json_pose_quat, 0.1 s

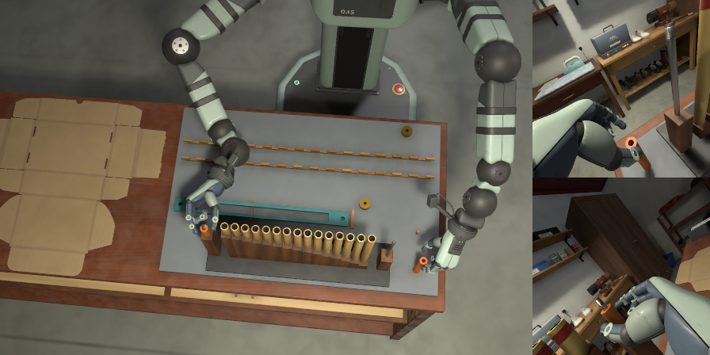R 693 -328 215, 97 26 1, 26 -97 0, 16, tips 13 19 105, 13 59 106, 5 36 59, -8 34 53. L 704 182 141, 0 -42 -91, -100 0 0, 20, tips 13 -17 104, 13 -62 105, 5 -37 62, -9 -34 55. Base. Camera 1066 -74 1664, -33 -8 -94, -10 99 -5
{"right": {"position": [0.693, -0.328, 0.215], "rotation": [0.093, -0.696, -0.091, -0.706], "gripper": 0.016, "thumb": [0.013, 0.019, 0.105], "index": [0.013, 0.059, 0.106], "middle": [0.005, 0.036, 0.059], "ring": [-0.008, 0.034, 0.053]}, "left": {"position": [0.704, 0.182, 0.141], "rotation": [0.153, 0.689, -0.691, 0.153], "gripper": 0.020, "thumb": [0.013, -0.017, 0.104], "index": [0.013, -0.062, 0.105], "middle": [0.005, -0.037, 0.062], "ring": [-0.009, -0.034, 0.055]}, "base": [0.000, 0.000, 0.000]}

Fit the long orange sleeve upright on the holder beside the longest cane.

{"right": {"position": [0.688, -0.328, 0.216], "index": [0.013, 0.060, 0.105], "middle": [0.005, 0.036, 0.061], "ring": [-0.008, 0.034, 0.054]}, "left": {"position": [0.704, 0.182, 0.140], "thumb": [0.013, -0.017, 0.105]}}
